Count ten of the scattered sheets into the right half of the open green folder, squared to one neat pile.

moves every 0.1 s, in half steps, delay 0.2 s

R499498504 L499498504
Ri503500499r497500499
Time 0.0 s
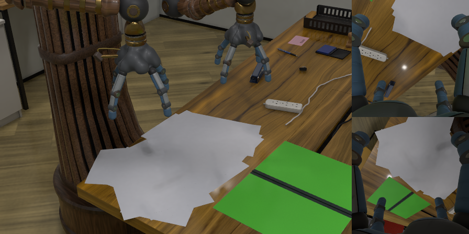C532 R469672557500600500566500575196t500390679i609500679m500609679r391500679e367578560 L555688638500600500433500425195t500610679i610500679m500390679r390500679e494652716

Ri513500494r487500494
Ri523500489r477500489
Ri526500486r474500486
R501498503i522500486r478500486
Ri515500489r485500489
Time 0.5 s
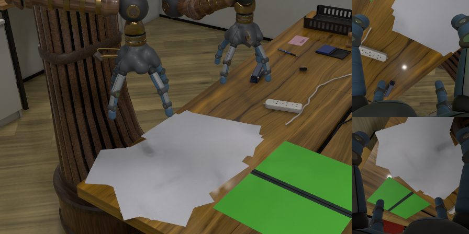C532 R469672557500600500566500575196t500390679i621500674m500609679r379500674e367578560 L555688638500600500433500425195t500610679i610500679m500390679r390500679e494652716

hold
Ri504500496r496500496
Rt500501500 Lt500499500i499500500m500501500r501500500
R501494504497496501500t500506500m500494500 L501498503t500494500i494500500m500506500r506500500
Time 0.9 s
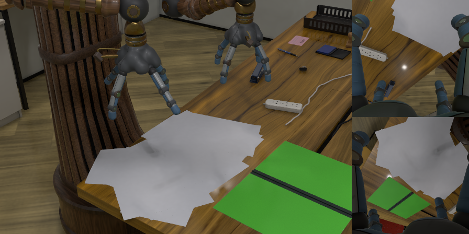C532 R469672556500600500566500575196t500390679i644500659m500609679r356500659e367579560 L555688638500600500434500425195t500610679i610500679m500390679r390500679e494652716

R504492506495488502500t500511500m500489500 Lt500488500i488500500m500512500r512500500
R506488506492480504500t500511500m500489500 L502492501t500489500i489500500m500511500r512500500e490496481
R509484505489476507500t500509500m500489500 L502490501498500499500t500491500i489500500m500511500r511500500e470494464
R511482506487474506500t500506500m500489500 L497492501t500494500i489500500m500511500r511500500e460492458
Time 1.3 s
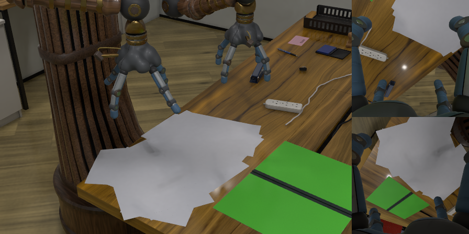C532 R470671557499600498563502577187t500397679i641500662m500603679r359500662e368578559 L555688638500600500434500425186t500603679i603500679m500397679r397500679e494652716

R512482508487470506500t500505500m500489500 L496496505t500495500i489500500m500511500r511500500e465490462
R510482508487468508500t500505500m500489500 L496494505t500495500i489500500m500511500r511500500e475490468
R512480508486466510500t500507500m500489500 L499492504t500493500i489500500m500511500r511500500e482490473
R513480507486466510500t500508500m500489500 L501492503t500492500i489500500m500511500r511500500e488490475
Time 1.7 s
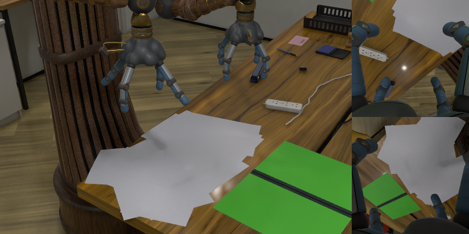C532 R472668557495599488543513590160t500408679i641500662m500588679r359500662e376570557 L555686638500600499433499425160t500592679i587500679m500413679r413500679e485651709

R514480509487466508500t500508500m500489500 L501492503t500491500i489500500m500511500r511500500e490490475
R512480508485468507500t500508500m500489500 L499492502502500501500t500491500i488500500m500512500r512500500e489490477
R510480508485468507500t500508500m500489500 L497490503t500491500i488500500m500512500r512500500e491490478
R510480508487466508500t500508500m500488500 L499492504t500491500i488500500m500512500r512500500e490490481
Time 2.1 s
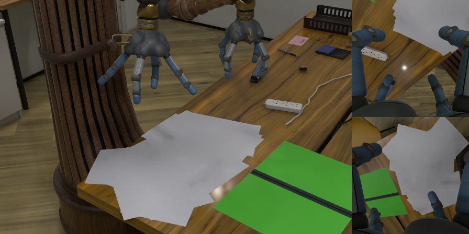C532 R475664558494597476517525595138t500417679i641500662m500575679r359500662e382563556 L555685638500600499434499425136t500582679i574500679m500426679r426500679e482649704

R512482508487466508500t500508500m500488500 L499492504t500491500i488500500m500512500r512500500e491490482
R512482508487468508500t500508500m500488500 L501492503t500490500i488500500m500512500r512500500e491490482
R512482508487468508500t500510500m500487500 L499492502t500488500i488500500m500512500r512500500e491490482
R510480508485466507500t500512500m500487500 L499492504t500488500i487500500m500513500r513500500e493492483
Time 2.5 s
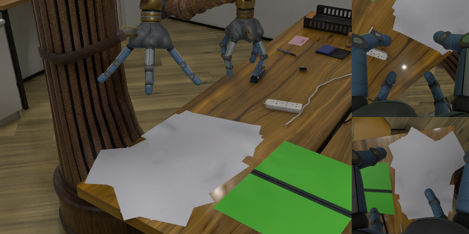C532 R478660558496593464490535593114t500427679i641500662m500561679r359500662e388556555 L555683638500600500434500425111t500570679i560500679m500440679r440500679e479648701

R510480508485466507500t500512500m500487500 L499492504t500488500i487500500m500513500r513500500e493492483
R510480508487466508500t500513500m500487500 L499492502t500487500i487500500m500513500r513500500e493490483
R512480508487468508500t500513500m500487500 L499490502t500487500i487500500m500513500r513500500e495490483
R510482508487470508500t500513499m500494499 L499492502t500487500i487500500m500513500r513500500e495490485
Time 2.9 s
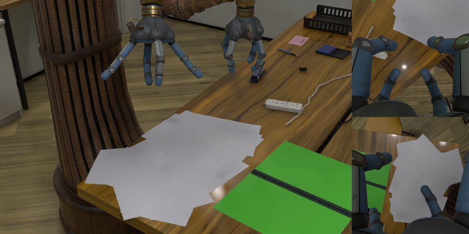C532 R480656559501589454464544583084t500442679i641500662m500546679r359500662e392549555 L555682638499600500434500425080t500555679i545500679m500455679r455500679e477647699

R508486507489474507500t500513499m500495499 L501494504t500487499i487500499m500513499r513500499e496492486
R507490505492482504500t500513500 L501494504t500487499i486500499m500514499r514500499e500494489
Rt500502499i504500496m500493498r496500496 Lt500487500i487500500m500513500r513500500
R499496504500498500500t500510495i501500499m500480491r499500499 L499498502t500489500i493500500m500507500r507500500
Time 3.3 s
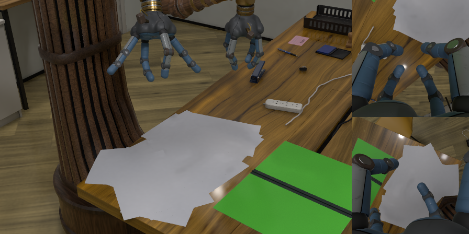C532 R483653559507584447445548569058t500458679i641500662m500536679r359500662e395544556 L555681638500600500434500425048t500538679i530500679m500470679r471500679e476646697

Rt500503500i505500495m500501500r495500495 Lt500488501i494500500m500506500r506500500
Rt500509498i504500497m500494497r496500497 Lt500493500i498500499m500502499r502500499
Rt500495503i506500494m500511505r494500494 Lt500493496i485500493m500515493r515500493
Rt500498501i505500495m500503502r495500495 Lt500497500i498500500m500502500r502500500
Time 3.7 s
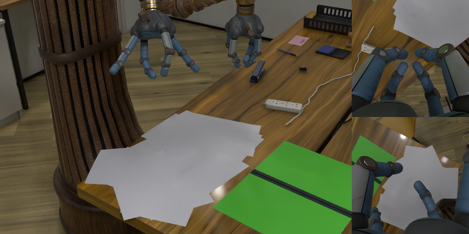C532 R483652559508584447444548567041t500466677i640500663m500527675r360500663e395544556 L555680638500600500434500425023t500524679i520500679m500480679r481500679e476646697

R501496504t500497502m500507503 L501498504t500495498i494500497m500506497r506500497
R500496506i502500498 L500498506t500487494i485500491m500515491r515500491
Rm500503501 Lt500499501i504500502m500496502r496500502
Rr499500500 L499498504t500499500i497499499m500503499r503499499
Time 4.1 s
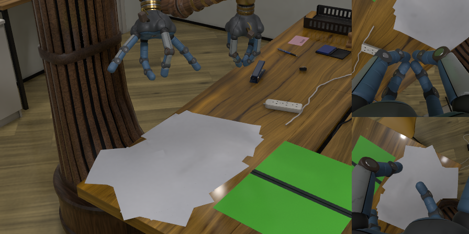C532 R483652560508584447444548567047t500465678i645500658m500532678r355500658e395544556 L555680638500600500434500425013t500519678i514500677m500486677r487500677e476646697

Lt500502501i502499501m500499501r498499501
Lt500502501i505499502m500496502r495499502
L499498502t500502502
L500496500498500499500
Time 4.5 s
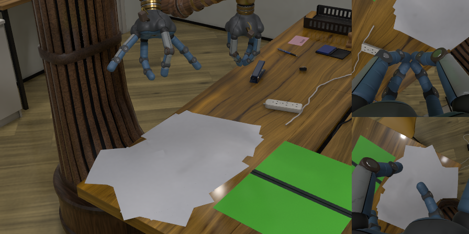C532 R483652560508584447444548567050t500465679i646500657m500534679r353500657e395544556 L555680638500600500434500425009t500516677i512500676m500487677r488501676e476646697

L501494496498502499500i502500501r498500501
L503492491497504497500
L503490484497504497500
L505486480495504496500e512492491
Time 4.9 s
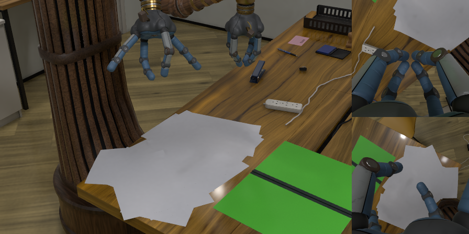C532 R483652560508584447444548567050t500465679i646500657m500534679r354500657e395544556 L555680637500600499433500426014t500517679i517500679m500483679r483500679e476645696

L506482477495506496500e515494495
L505482472493508495500e517492493
L507478468493508495500e517492493
L506476464492510493500e518492491
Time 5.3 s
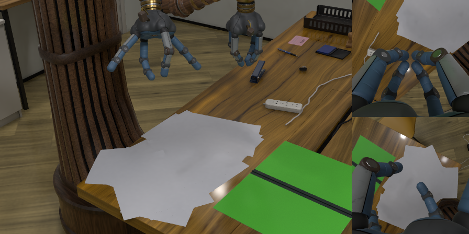C532 R483652560508584447444548567050t500465679i646500657m500534679r354500657e395544556 L556677633503600497430499428014t500517679i517500679m500483679r483500679e477644695

L507474462492510493500e520492492
L506472458490512492500e522490493
L507470456490512492500e524490493
L503468455490512492500e528490493
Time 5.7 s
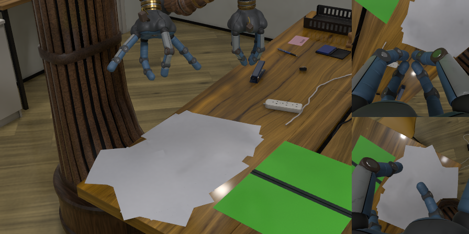C532 R483652560508584447444548567050t500465679i646500657m500534679r354500657e395544556 L558671623507599490425499434014t500517679i517500679m500483679r483500679e482643694

L504468453490514492500e528490493
L502468452490516492500e529488495
L500468451491516490500e531488496
L499470453491516490500e532490499
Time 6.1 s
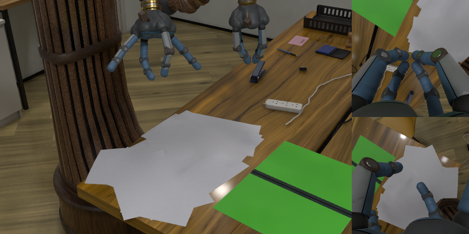C532 R483652560508584447444548567050t500465679i646500657m500534679r354500657e395544556 L559665611512598483418500443014t500517679i517500679m500483679r483500679e488641693

L497472454491516490500e534490499
L497474454491516490500e534488499
L494478458492518493500e536488500
L491480459494518494500e537488502
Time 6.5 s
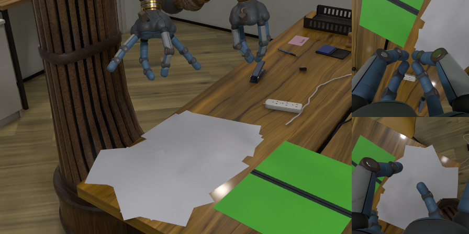C532 R483652560508584447444548567050t500465679i646500657m500534679r354500657e395544556 L559659601516596477412503452014t500517679i517500679m500483679r483500679e493639693

L490486463494518492500e537488504
L490492467494518492500e537488509
L489496471496518492500e539490509
L488502475498518495500e539490509
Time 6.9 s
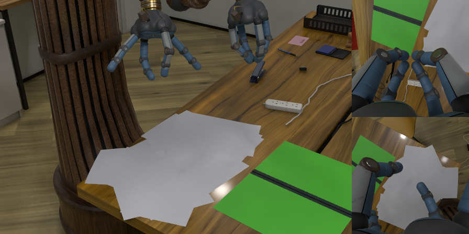C532 R483652560508584447444548567050t500465679i646500657m500534679r354500657e395544556 L557655590519594470407508465014t500517679i517500679m500483679r483500679e502637694

L486510478498516495500e538490511
L488516485499516496500e537488515
L489522490501516496500e539488516
L490522492501516498500e541488516
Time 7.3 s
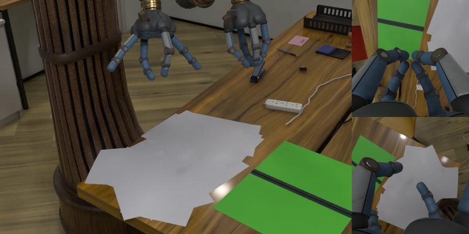C532 R483652560508584447444548567050t500465679i646500657m500534679r354500657e395544556 L554657583520592467403513477014t500517679i517500679m500483679r483500679e510635697

L491516495497516503500e545486518
L494506498493514508500e550482522
L498496499491510514500e553478523
L501486503490508518500e555476524
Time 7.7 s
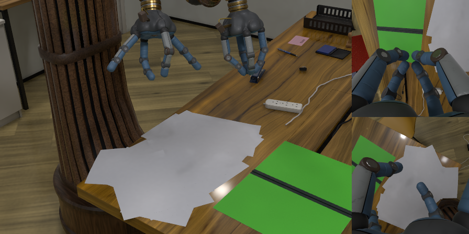C532 R483652560508584447444548567050t500465679i646500657m500534679r354500657e395544556 L552661581516592465401513489014t500517679i517500679m500483679r483500679e519633702

L499484508489508519500e553476525
L500484513491508520500e551476529
L498486516493506521500e550476528
L500488519493506519500e547476529
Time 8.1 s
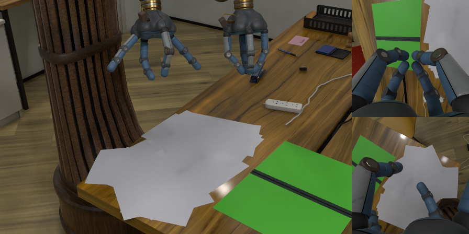C532 R483652560508584447444548567050t500465679i646500657m500534679r354500657e395544556 L551659581503591458400501495014t500517679i517500679m500483679r483500679e531629709

L498492523493504519500e542478532
L500492525495502520500e537480532
L500494530497502520500e536480530
L500494530498502518500e534480529
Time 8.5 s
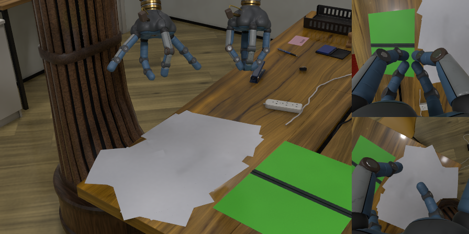C532 R483652560508584447444548567050t500465679i646500657m500534679r354500657e395544556 L550658585489588454401487498014t500517679i517500679m500483679r483500679e540625717

L500496530498502516500e530480530
L500498530498500516500e527482526
L502500530498500516500e525484526
L501500528499500515500e522484522
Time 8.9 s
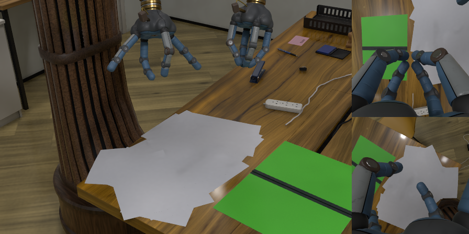C532 R483652560508584447444548567050t500465679i646500657m500534679r354500657e395544556 L550658591478586453403475499014t500517679i517500679m500483679r483500679e546622725

L502500526500498513500e519484519
L500500523500498511500e516486516
L500502523500500511500e512490513
L500500519501500509500e509490510
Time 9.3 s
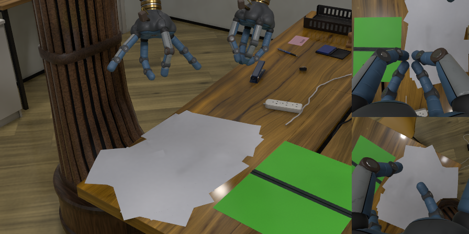C532 R483652560508584447444548567050t500465679i646500657m500534679r354500657e395544556 L550658595471583453406466498014t500517679i517500679m500483679r483500679e550620730

L501500515502498507500e509492505
L500498513501498504500e508492503
L499498510e504494499
L500498506499500502500
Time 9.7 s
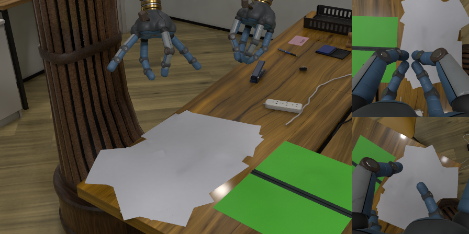C532 R483652560508584447444548567050t500465679i646500657m500534679r354500657e395544556 L550659599466581453409459496014t500517679i517500679m500483679r483500679e552618734

hold
hold
hold
hold
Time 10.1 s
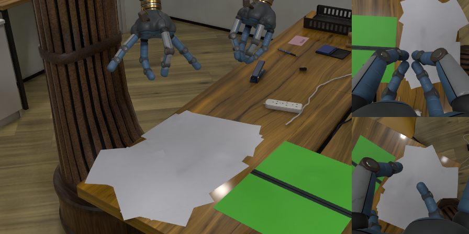C532 R483652560508584447444548567050t500465679i646500657m500534679r354500657e395544556 L550659600465581453409458496014t500517679i517500679m500483679r483500679e552618735

hold
B499496501
B497487503
B495476506
B493467508
B491459509
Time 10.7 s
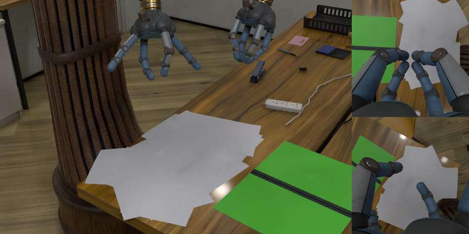C532 R482652559508584446443548567050t500465679i646500657m500534679r354500657e392544553 L549659600465581452409458496014t500517679i517500679m500483679r483500679e548618733

R492500497500500500500 B489453510
B488448512
R499498502 B488444513
B487442513
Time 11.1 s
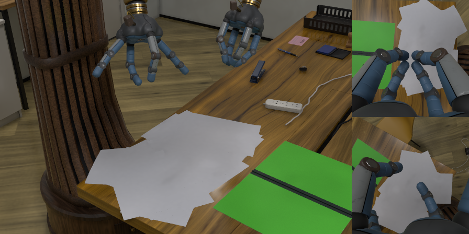C532 R470652549509584447441548565050t500465679i646500657m500534679r354500657e381544540 L536659591466581452409458493014t500517679i517500679m500483679r483500679e531618725

B487443513
B488445513
B489448512
B490454511
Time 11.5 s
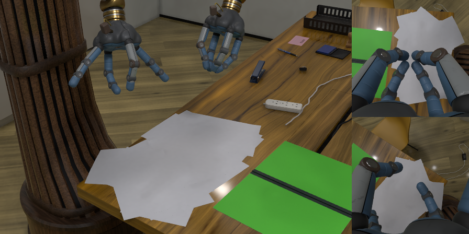C532 R458652538511584447439548563050t500465679i646500657m500534679r354500657e371544528 L522659583468581450410458490014t500517679i517500679m500483679r483500679e514618717

B491461509
B493468507
B495477505
L501498504 B497487503
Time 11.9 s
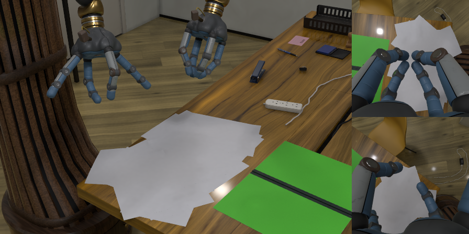C532 R447652526513584448437548561050t500465679i646500657m500534679r354500657e361544514 L510659573470581449410459487014t500517679i517500679m500483679r483500679e498618708

hold
hold
hold
hold
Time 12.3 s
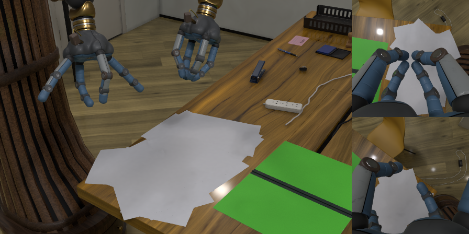C532 R444652523514584448436548560050t500465679i646500657m500534679r354500657e358544509 L506659571471581449410458486014t500517679i517500679m500483679r483500679e492618705

hold
hold
hold
hold
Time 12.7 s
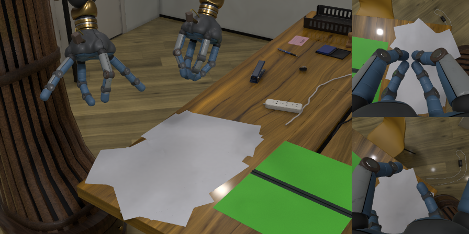C532 R444652524513584448436548560050t500465679i646500657m500534679r354500657e357544509 L506659571470581449410458486014t500517679i517500679m500483679r483500679e492618705

hold
hold
R499500504 L499500504
R499506504e504510501 L499506504e500504494
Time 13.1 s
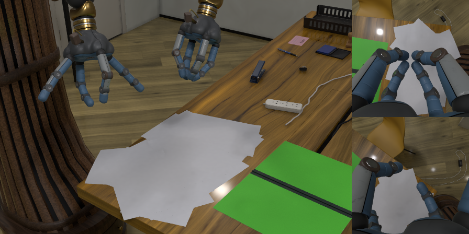C532 R444652523514584448436548560050t500465679i646500657m500534679r354500657e357544509 L506659571470581449410458486014t500517679i517500679m500483679r483500679e492618705

R497514501e504520501 L497514501e502514494
R499524502e504530501 L497524501e503524492
R499532502e504538501 L499532502e503532492
R499540502e504544501 L499540502e500540494
